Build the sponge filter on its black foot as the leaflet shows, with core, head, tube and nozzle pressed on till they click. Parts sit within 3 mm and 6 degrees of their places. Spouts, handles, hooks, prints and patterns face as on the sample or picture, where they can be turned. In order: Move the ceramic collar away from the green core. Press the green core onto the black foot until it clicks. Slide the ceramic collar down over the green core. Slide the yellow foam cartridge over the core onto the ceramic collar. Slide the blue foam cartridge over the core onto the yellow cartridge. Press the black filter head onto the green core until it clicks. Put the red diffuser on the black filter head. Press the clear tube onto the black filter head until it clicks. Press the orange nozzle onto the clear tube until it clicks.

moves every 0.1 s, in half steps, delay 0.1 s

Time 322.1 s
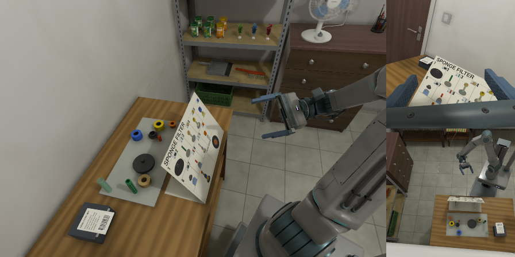C548 R540618361401507486484462591110e587551310

hold
E494500
E478499
E455497
E428495
E401493
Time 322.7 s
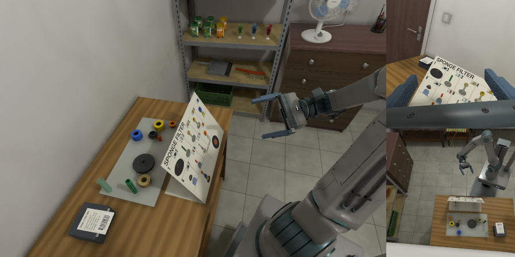C548 R540618361401507486484462591110e587551310

E377491
E357490
E342489
E332489
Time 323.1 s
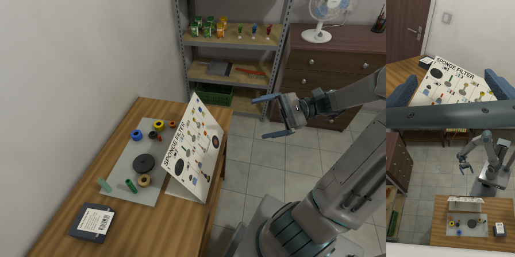C548 R540618361401507486484462591110e587551310

E326488
E326488
E332489
E344490
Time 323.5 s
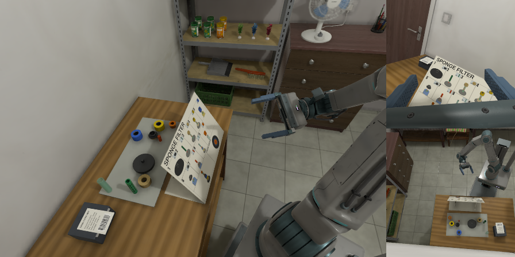C548 R540618361401507486484462591110e587551310

E360491
E380492
E405493
E432495
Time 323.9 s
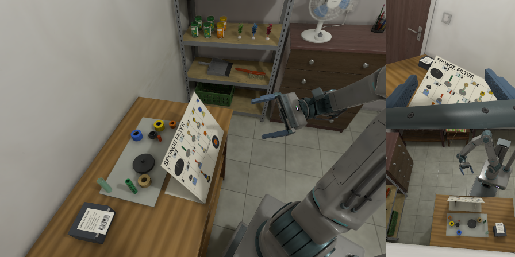C548 R540618361401507486484462591110e587551310

E461497
hold
hold
hold
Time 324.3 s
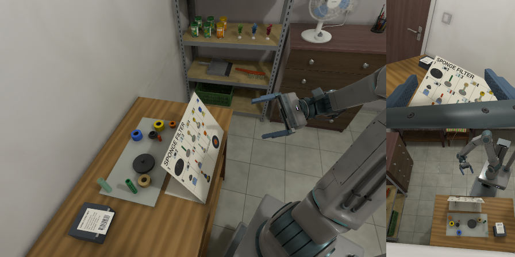C548 R540618361401507486484462591110e587551310

hold
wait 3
B500500504
B499500511
B498500520
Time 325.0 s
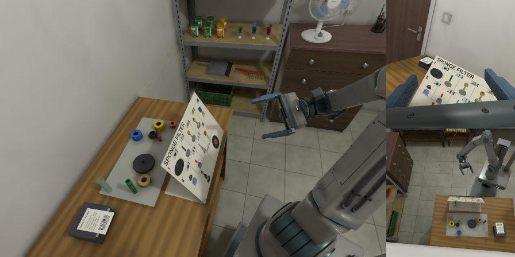C548 R539618361401507485484462591110e587551310

B497500529
R498500499 B497500536
B496500543
B496500549
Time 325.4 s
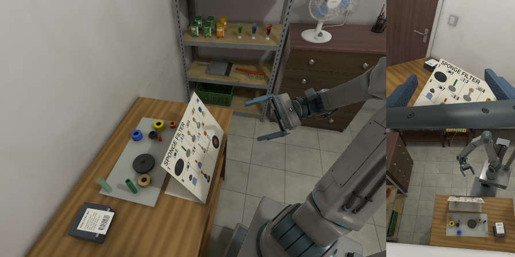C548 R533618358403507476476462589110e584551311

B495500556
B494500561
B494500566
B494500571
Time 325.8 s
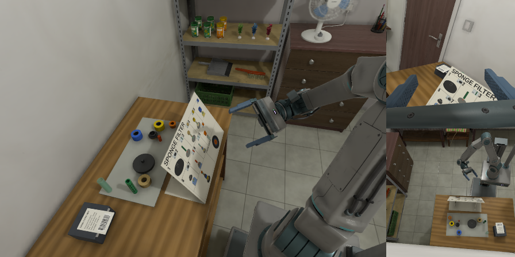C548 R521618350408507460461462584110e579551313

B493499576
B493499579
B493499581
R499500499 B492499583
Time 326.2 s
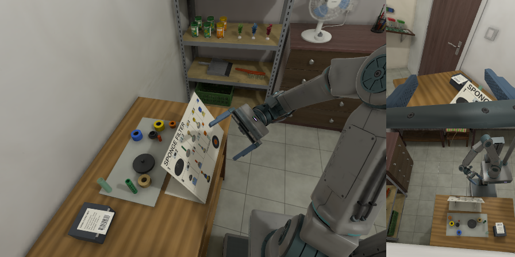C548 R507618336420507440443462573110e573551314

B492499585
B492499585
B493499583
B493499581
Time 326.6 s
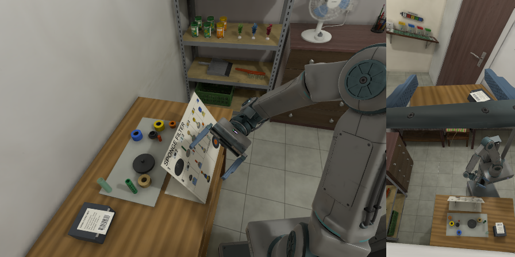C548 R496618318437507422426462556110e565551313

B493499579
B493499577
B493499573
B494499569
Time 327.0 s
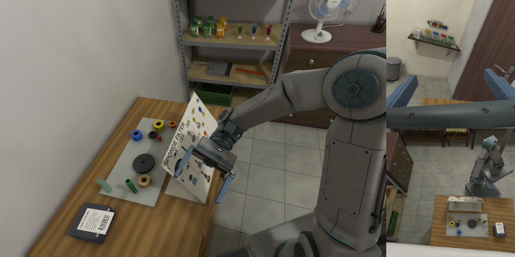C548 R490618297460507409414462535110e559551311

B495499563
B495499557
B495499551
R500500502 B496499545
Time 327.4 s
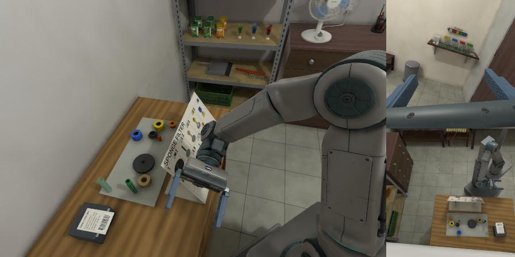C548 R489618284475507403410462521110e554551308

B497500538
B497500531
B498500523
B499500515
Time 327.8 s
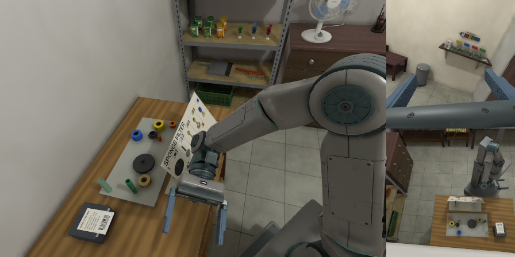C548 R489618275486507401408462511110e552551306

R500500502 B500500507
B499500503
B496500503
B492500506
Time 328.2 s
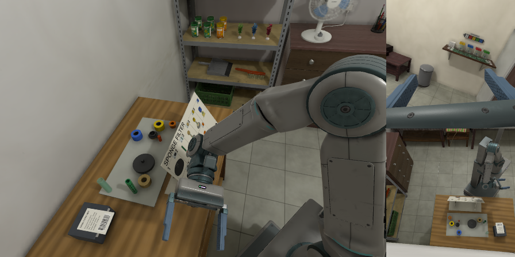C548 R490618274488507401408462509110e552551307

B489500510
B485499513
B482499516
B478499517
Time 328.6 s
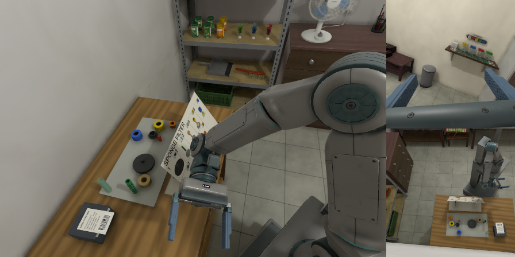C548 R494618274492507401408462505110e555551309

B475499519
B472499523
B469499526
B465499529
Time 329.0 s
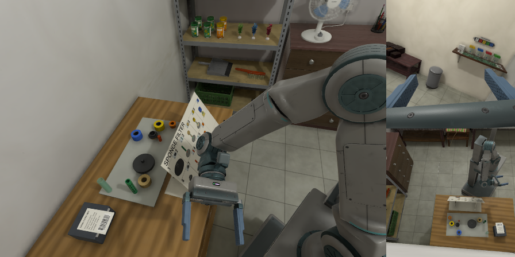C548 R503618275499507400407462499110e562551315

B462499532
B459499535
R500500498 B456498539
B453498542
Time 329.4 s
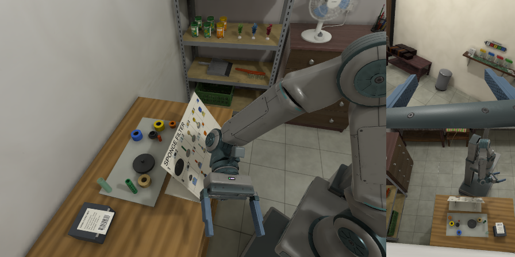C548 R516618279509507401408462489110e571551325

B450498544
B448498544
B445497548
B443497551
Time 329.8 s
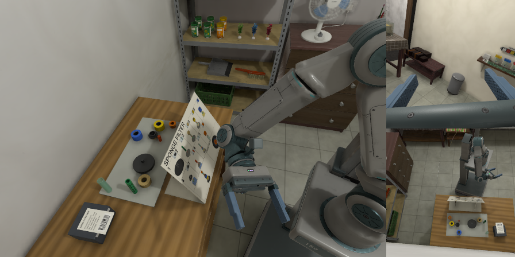C548 R532618285522507403410462477110e581551339

B441497552
B438497553
B436496556
B434496559
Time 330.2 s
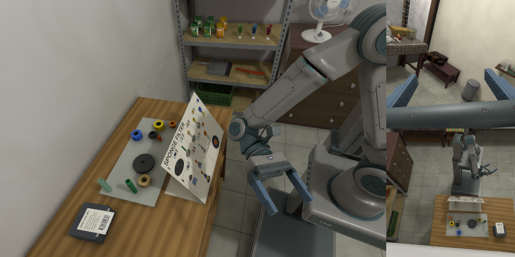C548 R550618295538507408415462463110e590551356

B433496559
B432496559
B430495561
B428495563
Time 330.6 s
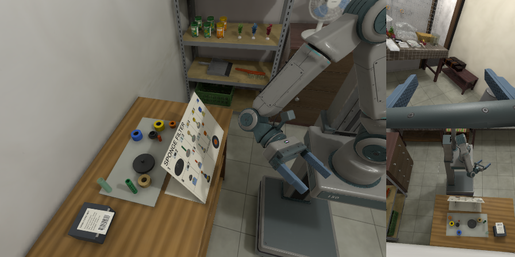C548 R569618310554507416424462448110e596551377

B427495562
B427495562
B426495564
B425495564
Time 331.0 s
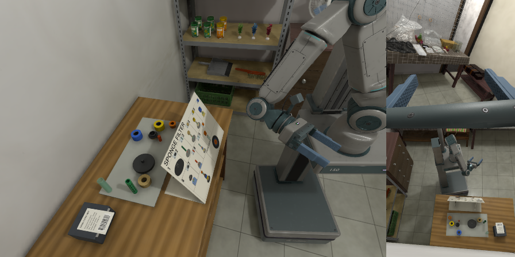C548 R585618329570507429436462434110e598551401

B424495564
B424495564
B424495565
B425495564
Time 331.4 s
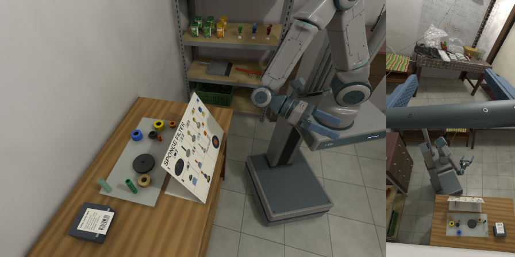C548 R597618353583507444451462422110e595551426

B425495564
B425495563
B425495563
B426496562
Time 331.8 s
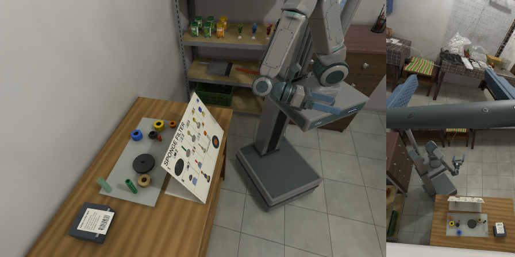C548 R605618378593507463468462413110e588551449

B427496561
B428496560
B429496561
B430496559
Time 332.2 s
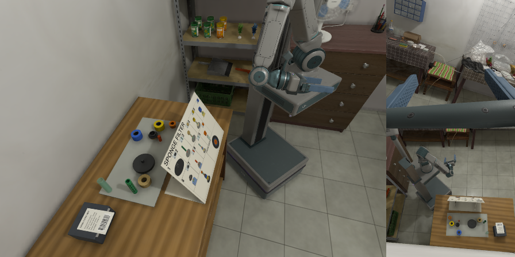C548 R606618403598507481485462409110e576551469

B432496558
B434496556
B436497554
B437497552
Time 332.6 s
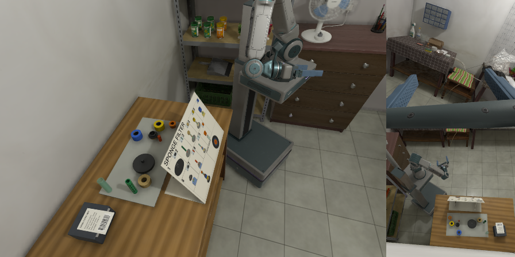C548 R604618427600507500502462407110e562551486

B439497551
B441497550
B444498547
B446498545
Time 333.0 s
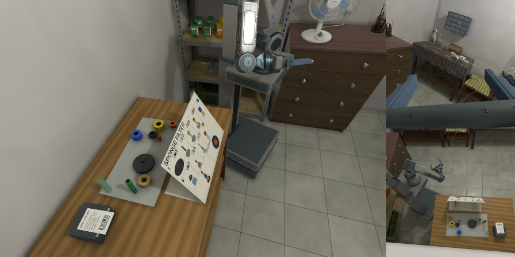C548 R598618447598507516517462409110e547551498

B449498544
B451498542
B454498539
B457498536
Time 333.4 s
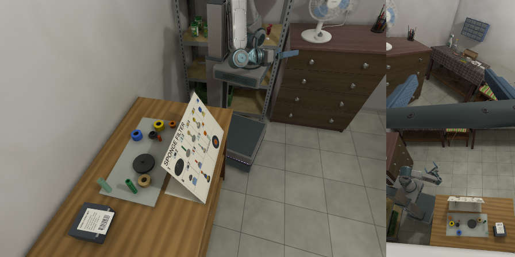C548 R590618462595507529530462412110e534551507

B460499533
B463499530
B466499528
B470499526
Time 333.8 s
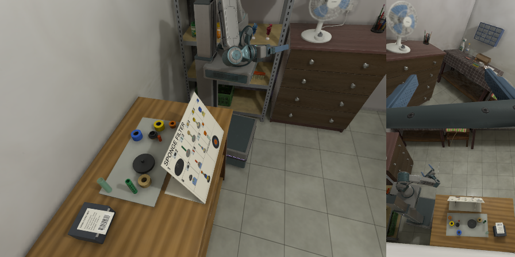C548 R583618474592507539539462416110e523551512

B473499522
B476500519
B479500516
R498500499 B483500514
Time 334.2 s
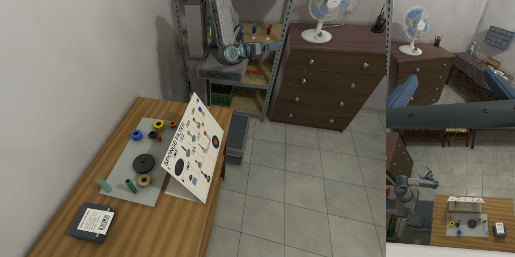C548 R577618481589507545544462419110e515551514

B486500513
B490500510
B493500507
hold
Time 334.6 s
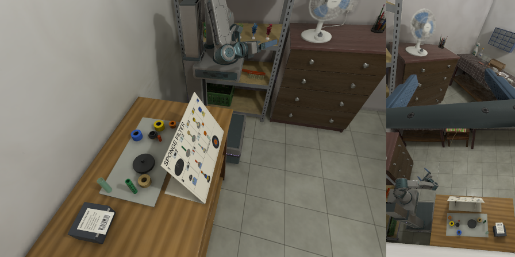C548 R574618484587507548547462420110e511551515

hold
hold
hold
hold
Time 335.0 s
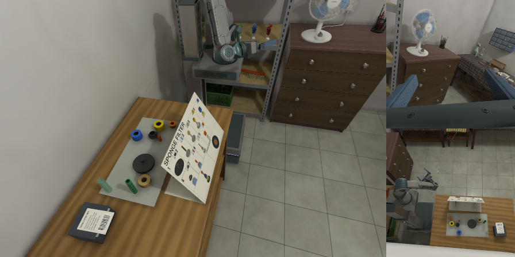C548 R574618484587507548547462420110e511551515

B500500500
R504502498
R514506496500502503500
R526510491499504507500
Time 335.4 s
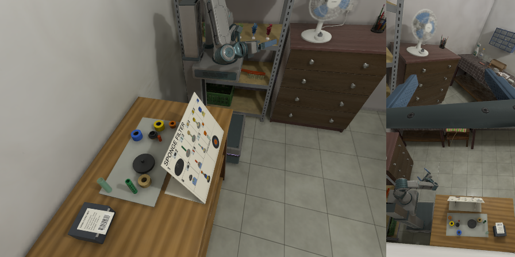C548 R575618484587507548547462420110e512551515

R540516487498506512500e504502495
R551520483500508513500e502504491
R559524479498510514500e506504490
R572526477499512517500e512502489
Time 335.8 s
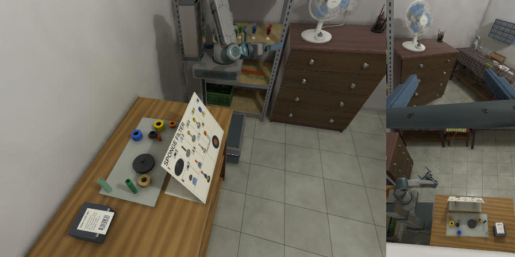C548 R584622481589514544546466418110e513551513

R582526477500516518500e513502488
R587526477502518520500e515502489
R593526476500520521500e516502487
R597522477500524521500e519502487
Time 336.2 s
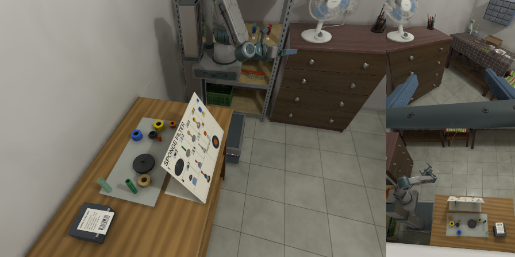C548 R602628476590527534541473413110e516552510

R599520481503528521500e520502488
R598516486506530521500e522504487
R597512490506532521500e522504487
R592510496506532518500e523502488
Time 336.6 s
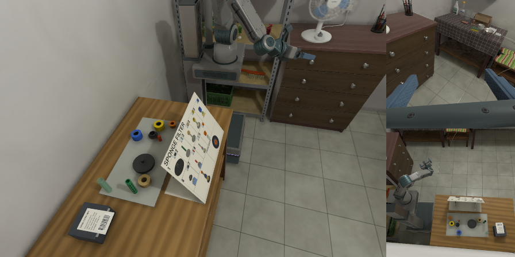C548 R624632472590540517527481406110e520553506

R584506505509534518500e523504488
R576502512509534518500e522504490
R568498518510534516500e523502491
R559498523510534516500e522504490
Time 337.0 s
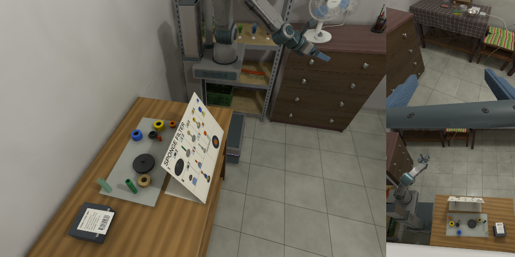C548 R642633473586551499505489401110e526554504

R546496529508534515500e520504488
R535492530508532512500e519504490
R526494535508530512500e518504491
R517494535508528512500e519504493
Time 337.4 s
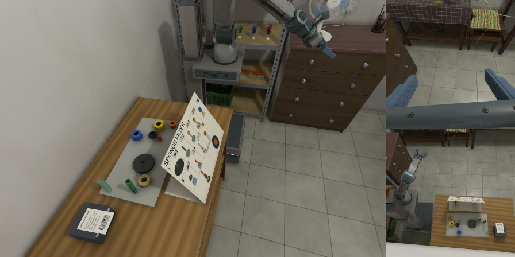C548 R651632480578560483481496402110e530555502

R511492533507526511500e516504493
R506492531506522508500e515504494
R501494530506520508500e514502496
R498494527504516508500e513502497
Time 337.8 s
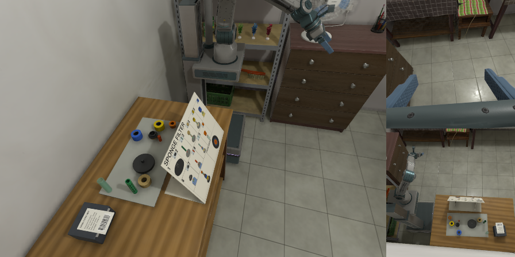C548 R654631487569567473463500407110e533556500

R498494522502512507500e510502498
R497496516502510504500e507502498
R498496509502508501500e504500498
R499498504
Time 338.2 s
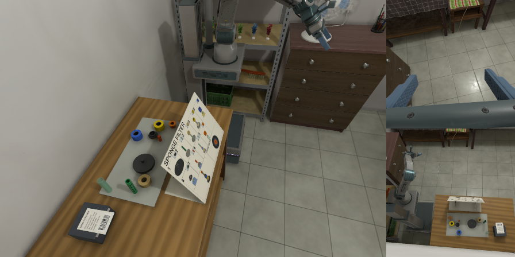C548 R653630491563570468455500411110e535556500

hold
hold
hold
B500500496
B499500489
